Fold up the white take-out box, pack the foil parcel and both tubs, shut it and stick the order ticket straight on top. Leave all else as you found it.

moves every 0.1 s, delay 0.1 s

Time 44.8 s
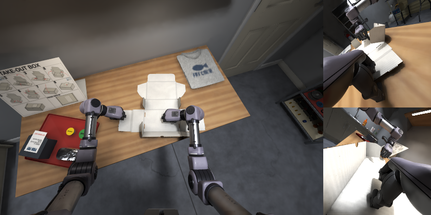C569 R507700306466594504406465506008t514520608i522542564m505544574r489540566l473537560e542650227 L434702310508600500400508499009t515482608i522458564m505456574r489460567l473463560e422645236 E500569

L521504497500500501500
L523491496500500492500
L517477497499500484500
L510467498500500481500
L509466499500500480500
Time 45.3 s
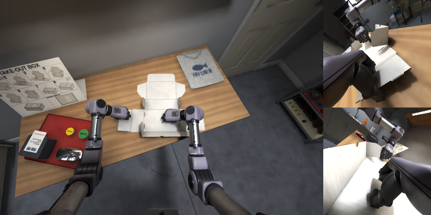C569 R507700306466594504406465506008t514520608i522542564m505544574r489540566l473537560e542650227 L443697311518598500402518499010t516482609i522458564m505456574r489460567l473463560e421646234 E500569

L511466498500500479500
L513465499500500480500
L520464499500500485500
L528463499499500490500
L536467499499500495500
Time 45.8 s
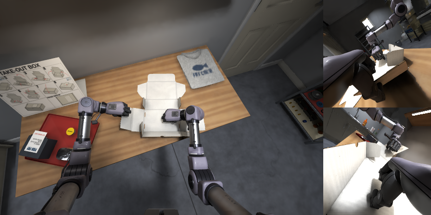C569 R507700306466594504406465506008t514520608i522542564m505544574r489540566l473537560e542650227 L453678311547588501412547499010t515482609i522458564m505456574r489460567l473463560e416644233 E500569

L541472499500500498500
L547479499
L547483499
L535473499
L520462499
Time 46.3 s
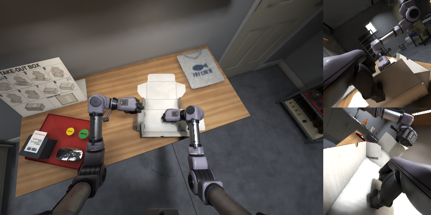C569 R507700306466594504406465506008t514520608i522542564m505544574r489540566l473537560e541650227 L476665311550587501413550499010t515482609i522458564m505456574r489460567l473463560e434648234 E500569

L506472499
hold
hold
hold
R500499496 L508522497500499502500
